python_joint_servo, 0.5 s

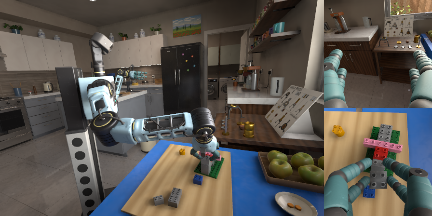R joints 9 67 6 71 98 -86 16, 470 -506 114, 35 49 -80, 82 -58 0, 16, tips 19 -17 131, 19 15 131, -19 23 132, -19 -22 132. L joints -7 44 71 128 100 -83 68, 377 421 424, 91 -38 -19, -40 -90 -14, 112, tips 19 66 131, 19 -66 131, -19 -66 131, -19 66 131. Torso joints 634. Base. Camera 180 -997 439, 23 95 -23, 97 -25 -6
right.servo_j([0.162, 1.161, 0.105, 1.242, 1.716, -1.502, 0.283])
right.gripper.move(0.016)
right.move_thumb(0.019, -0.017, 0.131)
right.move_index(0.019, 0.015, 0.131)
right.move_middle(-0.019, 0.023, 0.132)
right.move_ring(-0.019, -0.022, 0.132)
left.servo_j([-0.130, 0.767, 1.241, 2.240, 1.740, -1.441, 1.188])
left.gripper.move(0.112)
left.move_thumb(0.019, 0.066, 0.131)
left.move_index(0.019, -0.066, 0.131)
left.move_middle(-0.019, -0.066, 0.131)
left.move_ring(-0.019, 0.066, 0.131)
torso.move(0.634)
base.move(0.000, 0.000, 0.000)

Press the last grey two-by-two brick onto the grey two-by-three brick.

right.servo_j([0.307, 1.074, -0.059, 1.425, 1.544, -1.306, 0.712])
right.gripper.move(0.019)
right.move_thumb(0.019, -0.018, 0.131)
right.move_index(0.019, 0.018, 0.131)
right.move_middle(-0.019, 0.011, 0.130)
right.move_ring(-0.019, -0.012, 0.130)
left.servo_j([-0.129, 0.767, 1.243, 2.241, 1.742, -1.443, 1.188])
